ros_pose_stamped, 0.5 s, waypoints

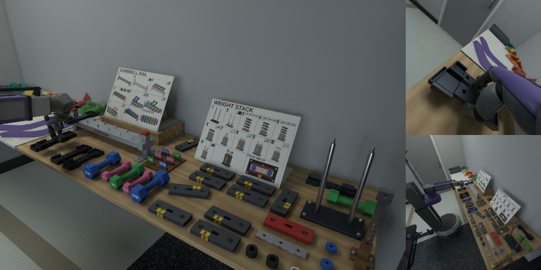R 582 162 55, 0 -1 -100, 9 100 -1, 29, tips 15 24 122, 23 68 123, 7 68 123, -8 29 65, -17 31 57. Base. Camera -146 -1029 630, 81 42 -41, 47 -88 2
pose: {position: {x: 0.5822, y: 0.1620, z: 0.0555}, orientation: {x: 0.043, y: 0.999, z: -0.003, w: 0.001}}
gripper: {position: 0.0286}
thumb: {thumb_x: 0.0145, thumb_y: 0.0242, thumb_z: 0.1217}
index: {index_x: 0.0233, index_y: 0.0677, index_z: 0.1232}
middle: {middle_x: 0.0066, middle_y: 0.0678, middle_z: 0.1226}
ring: {ring_x: -0.0078, ring_y: 0.0285, ring_z: 0.0650}
little: {little_x: -0.0169, little_y: 0.0310, little_z: 0.0567}
base: {forward: 0.0000, left: 0.0000, turn_left: 0.000}

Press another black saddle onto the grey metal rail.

pose: {position: {x: 0.6316, y: 0.1540, z: 0.1255}, orientation: {x: 0.045, y: 0.999, z: -0.001, w: 0.001}}
gripper: {position: 0.0140}
thumb: {thumb_x: 0.0170, thumb_y: 0.0489, thumb_z: 0.1135}
index: {index_x: 0.0217, index_y: 0.0541, index_z: 0.1202}
middle: {middle_x: 0.0060, middle_y: 0.0562, middle_z: 0.1185}
ring: {ring_x: -0.0079, ring_y: 0.0291, ring_z: 0.0635}
little: {little_x: -0.0164, little_y: 0.0307, little_z: 0.0579}
base: {forward: -0.0001, left: 0.0005, turn_left: 0.000}
